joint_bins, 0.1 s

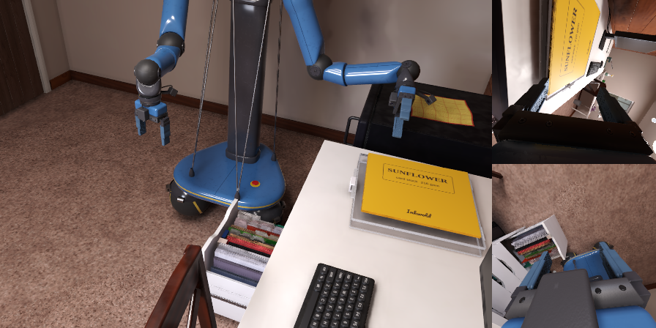R joints -17 36 67 0 -103 29, 614 -48 781, 0 0 -100, -21 -98 0, 94. L joints 82 20 88 59 -87 -158, 345 698 870, 88 8 -47, 47 4 88, 92. Torso joints 580. Camera 1638 640 1525, -77 -27 -57, -36 93 5

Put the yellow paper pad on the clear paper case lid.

done
